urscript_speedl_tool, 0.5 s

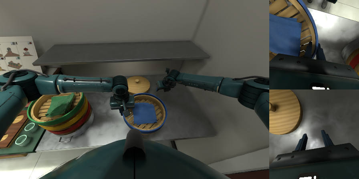R 194 521 509, -7 90 43, 99 -1 16, 48. L -57 477 285, 0 100 0, -100 0 -8, 14. Base. Head 0 46. Camera 609, 0 72 70, 100 0 0

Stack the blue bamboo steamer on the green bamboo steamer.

speedl(in_tool([0.000, 0.000, 0.000, 0.00, 0.00, 0.00]), a=5) # right
rq_move(143) # right
speedl(in_tool([-0.005, 0.119, -0.143, 0.00, 0.00, 0.00]), a=5) # left
rq_move(255) # left
set_base([0.000, 0.000, 0.000])
set_head([0.00, 0.00])
